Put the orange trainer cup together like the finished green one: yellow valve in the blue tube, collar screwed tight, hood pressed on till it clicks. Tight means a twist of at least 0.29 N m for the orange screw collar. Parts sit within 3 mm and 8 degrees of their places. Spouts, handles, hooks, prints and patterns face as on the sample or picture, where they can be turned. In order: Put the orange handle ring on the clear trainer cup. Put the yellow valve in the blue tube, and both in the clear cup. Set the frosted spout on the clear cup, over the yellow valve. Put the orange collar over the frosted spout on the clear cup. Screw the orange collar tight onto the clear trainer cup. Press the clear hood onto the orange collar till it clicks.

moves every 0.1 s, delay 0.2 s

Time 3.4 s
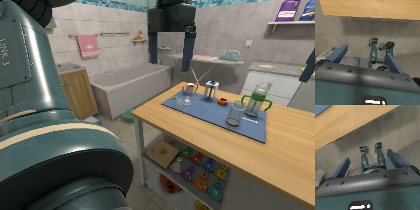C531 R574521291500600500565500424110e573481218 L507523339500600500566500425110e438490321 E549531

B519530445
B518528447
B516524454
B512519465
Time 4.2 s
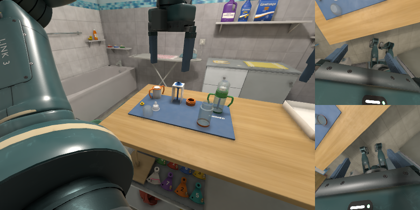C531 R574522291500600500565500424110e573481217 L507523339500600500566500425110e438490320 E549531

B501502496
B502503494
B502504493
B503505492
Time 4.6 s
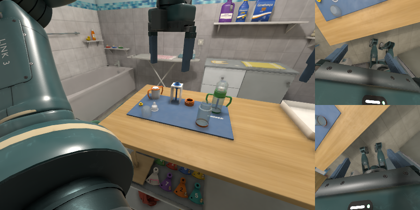C531 R574521291500600500565500424110e573481217 L507523339500600500566500425110e438490321 E549531

B503506490
B504506489
B504507488
B504507487
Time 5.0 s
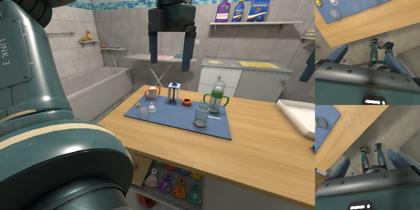C531 R574522291500600500565500424110e573481217 L507523339500600500566500425110e438490320 E549531

B504508486
B505508485
B505508485
B505509484
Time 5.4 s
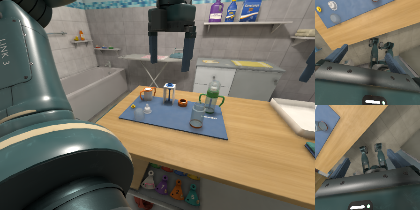C531 R574522291500600500565500424110e573481217 L507523339500600500566500425110e438490321 E549531

B505509484
B506509484
B506509484
B505509484
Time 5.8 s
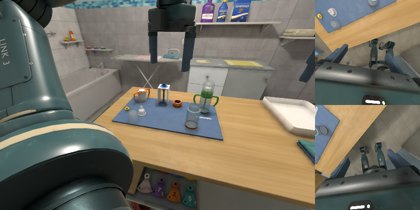C531 R574521291500600500565500424110e573481217 L507523339500600500566500425110e438490320 E549531

B505508484
B505508484
B505508485
B504508486
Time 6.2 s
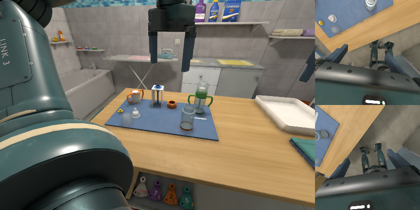C531 R574521291500600500565500424110e573481217 L507523339500600500566500425110e439490321 E549531

B504507487
B504507488
B504506490
B503505491
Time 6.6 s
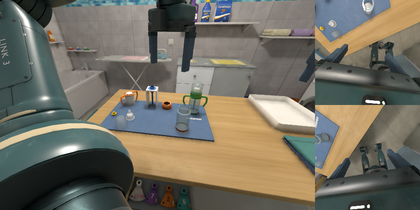C531 R574521291500600500565500424110e573481217 L507523339500600500566500425110e438490320 E549531

B503504492
B502504493
B502503494
B501502496
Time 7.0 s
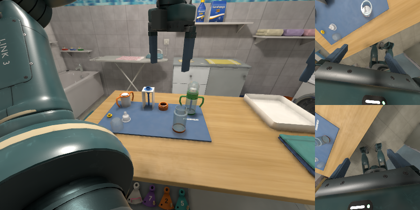C531 R574521291500600500565500424110e573481217 L507523339500600500566500425110e438490321 E549531

hold
B500501499
hold
B501501498
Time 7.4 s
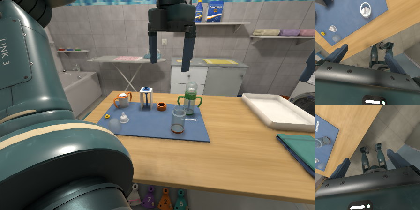C531 R574522291500600500565500424110e572481217 L507523339500600500566500425110e438490320 E549531

B501502497
B501502496
B502503495
B502503494
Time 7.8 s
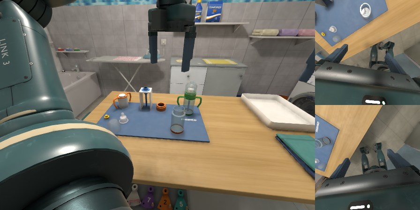C531 R574522291500600500565500424110e572481217 L507523339500600500566500425110e438490321 E549531

B502504493
B502504493
B503504492
B503504492
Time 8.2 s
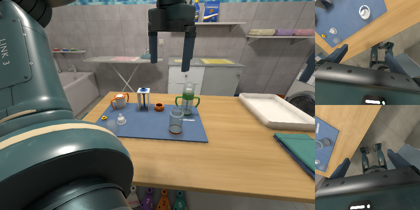C531 R574522291500600500565500424110e572481217 L507523339500600500566500425110e438490320 E549531

B503505492
B502505493
B502504493
B502503493
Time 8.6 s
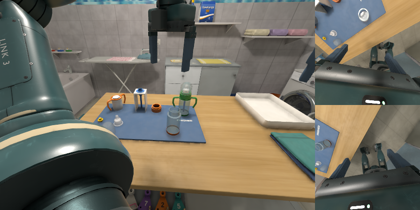C531 R574522291500600500565500424110e572481217 L507523339500600500566500425110e438490321 E549531

B502503494
B502503495
B501503495
B501502496
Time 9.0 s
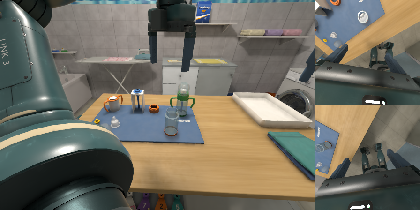C531 R574522291500600500565500424110e572481217 L507523339500600500566500425110e438490321 E549531

hold
B501500499
hold
hold
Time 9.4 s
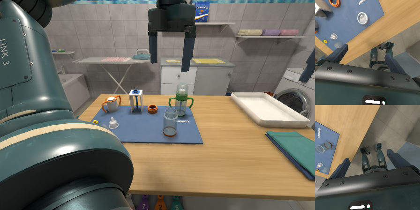C531 R574522291500600500565500424110e573481217 L507523339500600500566500425110e438490320 E549531

hold
L491507508500499500473
L482515518500498500500
L474521526500498500500
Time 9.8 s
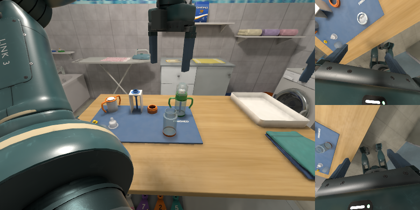C531 R574522291500600500565500424110e572481217 L507524339500600500566500425109e438490321 E549531

L469525530500497500500
L467526531500497500500
L467526532500497501500e480521502
L467527532500497501500e483511495
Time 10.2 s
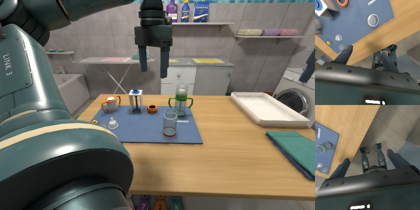C531 R574522291500600500565500424110e573481217 L495533351501600500569499428083e429499325 E549531

L467526532501497500500e483515498
L467526532501497500500e485516499
L467527533501496501500e490512499
L467526532501496501500e491514501
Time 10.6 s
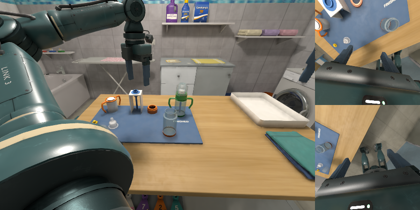C531 R574522291500600500565500424110e573481217 L480545366501600500572499431083e421508325 E549531

L467525532500497500500e492518504
L466526533500497500500e494518505
L467526533501496501500
L467525533501496501500
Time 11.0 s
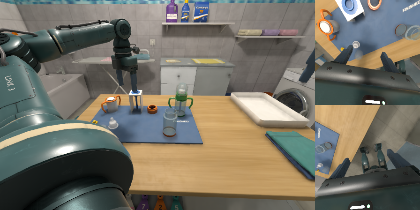C531 R574522291500600500565500424110e573481217 L466557380501600499576499435083e416516326 E549531

L466526532500497501500
L466527532500497501500
L467526533501497500500
L468525533501497500500e510514513
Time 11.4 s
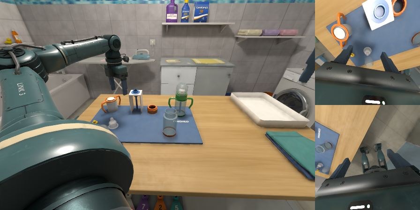C531 R574522291500600500565500424110e573481217 L451569395500600499579499439083e416523329 E549531

L469524531501496501500e513513514
L473520525501497501500e513510513
L479515519501498500500
L489507512
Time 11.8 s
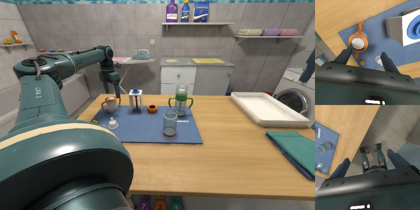C531 R574521291500600500565500424110e572481217 L437580408500600499582499443083e420530335 E549531

L497501505
hold
hold
L500508501
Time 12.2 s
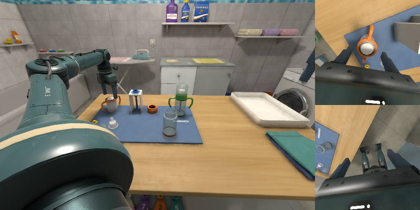C531 R574521291500600500565500424110e572481217 L433583412500600500582500443083e424531338 E549531

L500515501
L499516501
L499514501
L500508500
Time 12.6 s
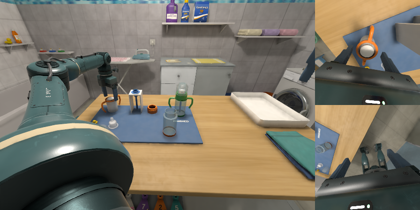C531 R574521291500600500565500424110e572481217 L433587413500600500583500444083e423532338 E549531

hold
L500500500
hold
L500500500500500500477
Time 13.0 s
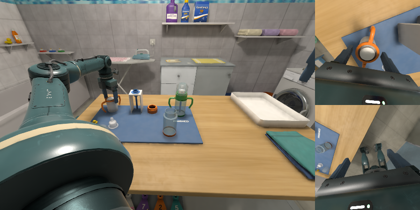C531 R574521291500600500565500424110e572481217 L433590413500600500583500444083e423534338 E549531

hold
hold
hold
hold
hold
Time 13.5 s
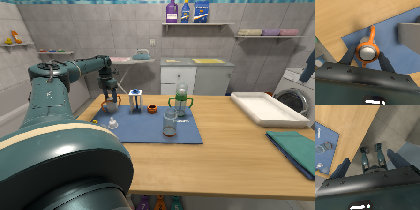C531 R574521291500600500565500424110e572481217 L433590413500600500583500444065e423534338 E549531

L500498500500500500494
L500487500500502500500
L501473500500506500500
L502460500500509500500
L503451499500510501500
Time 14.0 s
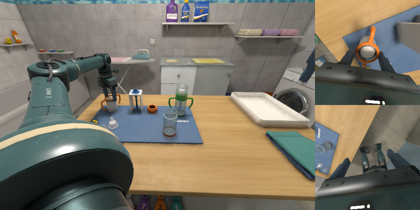C531 R574521291500600500565500424110e573481217 L433586413500600500581500441065e423533338 E549531

L508450495499512501500
L516454491499513500500
L526462485500514500500
L535471480500514500500
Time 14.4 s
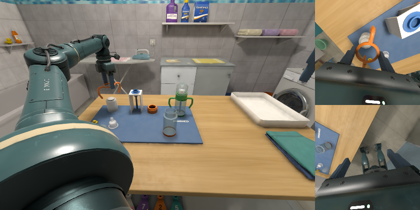C531 R574521291500600500565500424110e572481217 L436565411500600500570500428065e427524338 E549531

L540482476500513499500
L543490474499512499500
L545496473499511499500e497494495
L546498473500510499500
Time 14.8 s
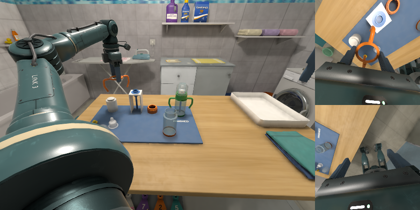C531 R574521291500600500565500424110e572481217 L452554402500600501553501415065e425519334 E549531

L545498473500510499500
L545498474499511499500
L545498474499511499500
L545498473499510499500
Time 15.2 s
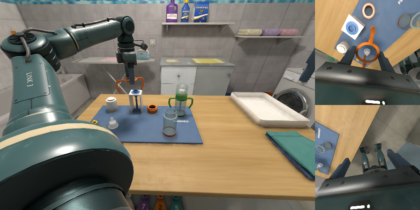C531 R574521291500600500565500424110e573481217 L471553389500600501539501408065e425516333 E549531

L545498473499510499500
L546498473500511499500
L546498473500511499500
L545499473499511499500
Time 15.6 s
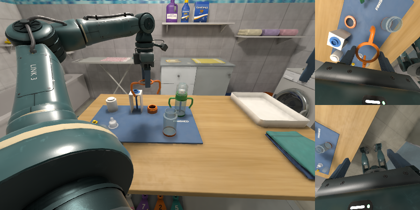C531 R574521291500600500565500424110e572481217 L491551377500600500523500403065e431509333 E549531

L544501474499511499500
L541505477499511499500
L528513484500509499500
L513520492500507499500
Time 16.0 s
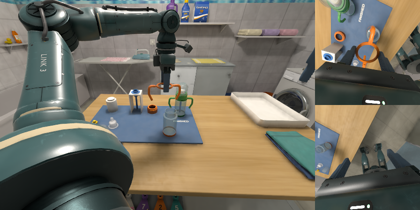C531 R574521291500600500565500424110e572481217 L512552364500600500504500400065e444501334 E549531

L504514498
hold
L500500500500500500500
L500500500
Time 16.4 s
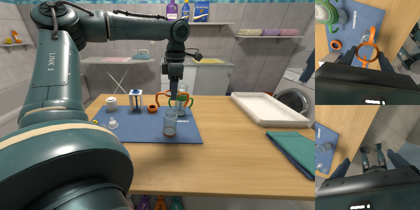C531 R574521291500600500565500424110e573481217 L516557362500600500497500400065e446502335 E549531

L500502500
L499510500
L498519499
L498528499
L499533500
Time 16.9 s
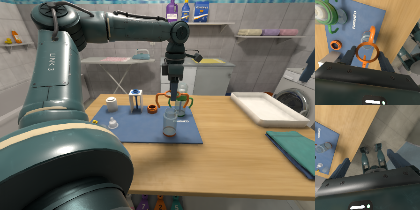C531 R574521291500600500565500424110e572481217 L515560362500600500497500400065e445503336 E549531

L500529500
L500520500
L500510500
L500503500
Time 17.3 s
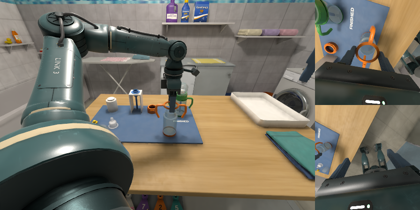C531 R574521291500600500565500424110e572481217 L515573362500600500497500400065e445507338 E549531

hold
hold
L500504500
L500508500
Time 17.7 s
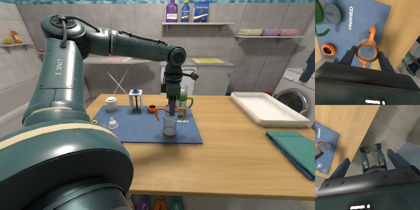C531 R574521291500600500565500424110e572481217 L515575362500600500497500400065e445507338 E549531

L500508500
L500506500
L500504500
hold
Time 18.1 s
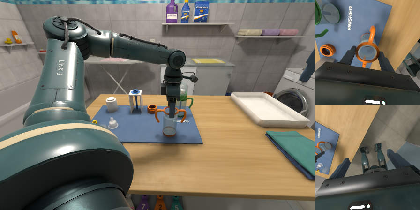C531 R574521291500600500565500424110e572481217 L515578362500600500497500400065e445508339 E549531

hold
hold
L500505500
L500511500
L500511500
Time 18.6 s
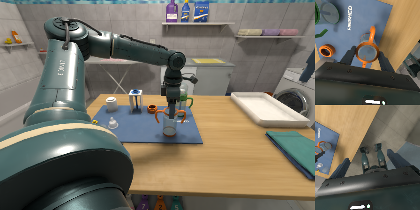C531 R574521291500600500565500424110e572481217 L515578362500600500497500400065e445508339 E549531

L500507500
L500503500
L500501500
hold
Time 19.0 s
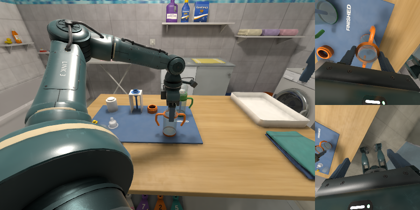C531 R574521291500600500565500424110e572481217 L515582362500600500497500400065e446509340 E549531

hold
L500501500500500500512
hold
hold
hold
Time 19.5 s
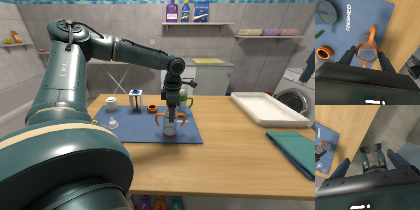C531 R574521291500600500565500424110e572481217 L515583362500600500497500400073e446509340 E549531

L500492500
L500479500500498500500
L490472502500496500500
L473475505500494500500
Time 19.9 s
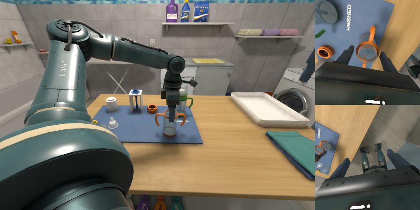C531 R574521291500600500565500424110e572481217 L515580362500600500498500400077e446509340 E549531

L459487507500493500500
L452502508500493500500e457526492
L456509507500495501500e463530493
L468509505500497501500e474529496
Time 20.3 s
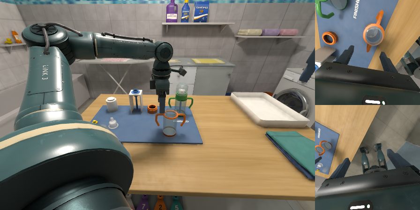C531 R574521291500600500565500424110e573481217 L502572365501600500507500400077e435511336 E549531

L477507504500497501500e481532499
L479506504500497501500e484535500
L479506504e486527497
L478506503500498501500e486509491
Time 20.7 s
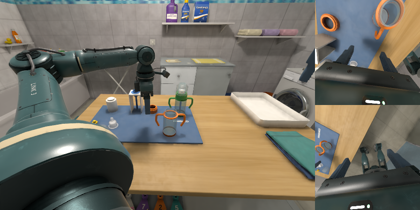C531 R574521291500600500565500424110e572481217 L488575367500600500513500401077e421525335 E549531

L475506503500497501500e485486483
L473506504500497500500e486474479
L471507504500497500500
L464509506500496501500
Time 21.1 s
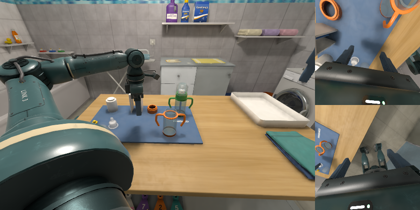C531 R574522291500600500565500424110e573481217 L478578369500600500517500401077e415530331 E549531

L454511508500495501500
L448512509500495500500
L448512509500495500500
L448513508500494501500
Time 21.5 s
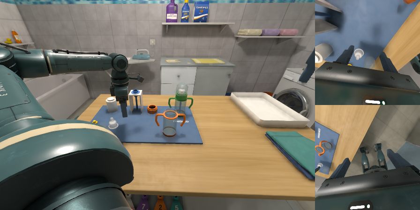C531 R574522291500600500565500424110e573481217 L460583372500600500523500403077e409520320 E549531

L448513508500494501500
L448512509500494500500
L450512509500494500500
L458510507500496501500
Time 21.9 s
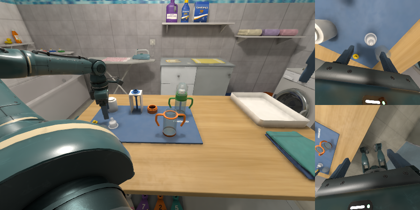C531 R574522291500600500565500424110e573481217 L437589376500600500532500405077e405516311 E549531

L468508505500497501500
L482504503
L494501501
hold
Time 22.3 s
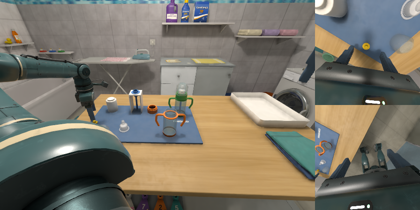C531 R574522291500600500565500424110e573481217 L419593379501600500538500407077e403517309 E549531

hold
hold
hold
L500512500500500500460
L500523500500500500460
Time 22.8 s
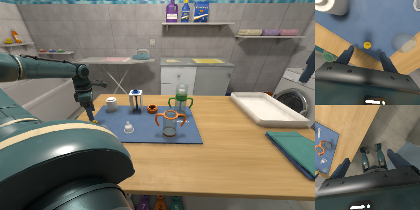C531 R574522291500600500565500424110e573481217 L419593379500600500538500407077e403517309 E549531

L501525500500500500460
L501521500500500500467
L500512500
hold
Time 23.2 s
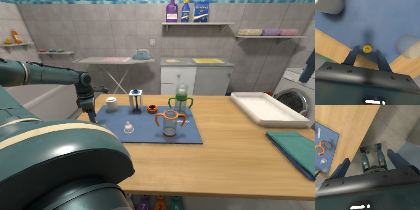C531 R574522291500600500565500424110e573481217 L419602379500600500538500407049e403520311 E549531

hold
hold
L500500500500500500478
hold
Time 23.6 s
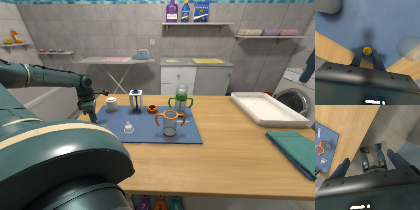C531 R574522291500600500565500424110e573481217 L419604379500600500538500407030e403521312 E549531

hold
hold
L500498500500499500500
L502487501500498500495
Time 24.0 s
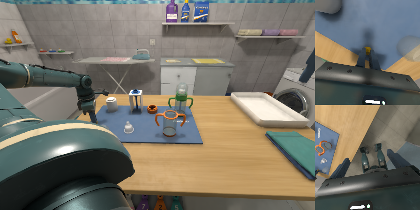C531 R574522291500600500565500424110e573481217 L419604379500600500538500407012e403521312 E549531

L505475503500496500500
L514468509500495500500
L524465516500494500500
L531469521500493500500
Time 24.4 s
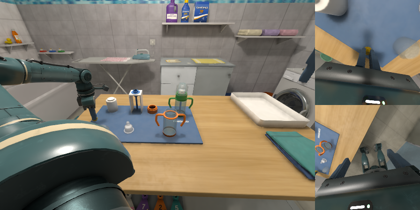C531 R574522291500600500565500424110e573481217 L421596380500600500542500409012e403519311 E549531

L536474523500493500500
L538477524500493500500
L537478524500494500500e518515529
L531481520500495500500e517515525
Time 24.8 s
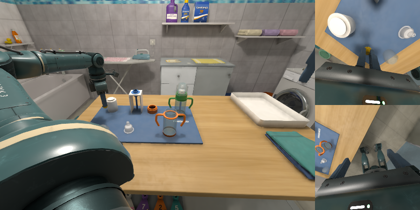C531 R574522291500600500565500424110e573481217 L438581391500600499552500415012e409523322 E549531

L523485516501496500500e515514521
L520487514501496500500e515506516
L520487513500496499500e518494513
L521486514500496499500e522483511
